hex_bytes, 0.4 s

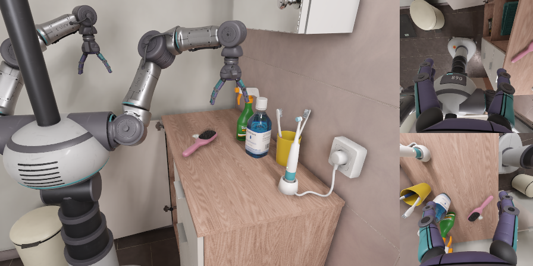R 81 211 655, 0 100 0, -100 0 -10, 83, tips 0 -50 96, 8 49 97, -8 49 97. L -365 167 859, 0 100 0, 100 0 10, 83, tips 0 50 96, 8 -49 97, -8 -49 97. Camera 1290, 0 43 90, 100 1 0

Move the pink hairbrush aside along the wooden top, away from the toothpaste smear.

7A08278518027E58390008008008008008008008008008007FC7B68048017FE78F000800800800800800800800800800
